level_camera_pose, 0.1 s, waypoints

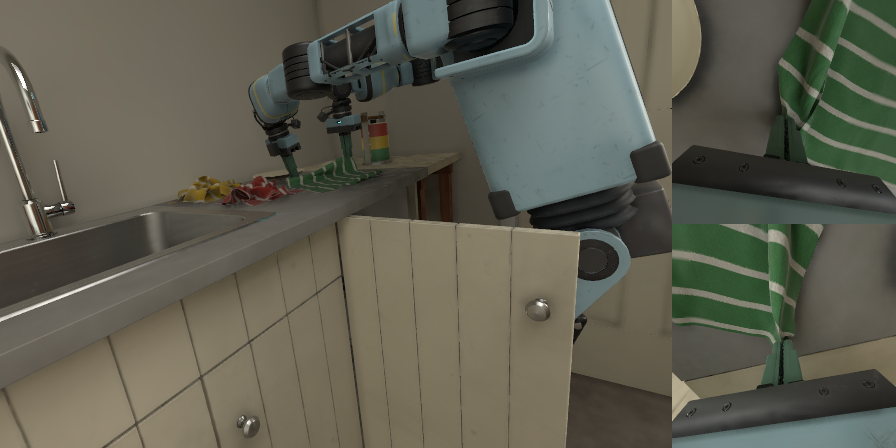R 30 89 1205, 4 100 8, -81 -1 58, 3. L -145 124 1082, 19 97 17, 65 1 -76, 3. Base. Camera 1064, -3 26 96, 99 12 0
R507522551504600508419499558003 L464531521519597517565501424003 B500500500

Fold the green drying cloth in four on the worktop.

R507522551504600507419499558000 L464527519519596518563502422005
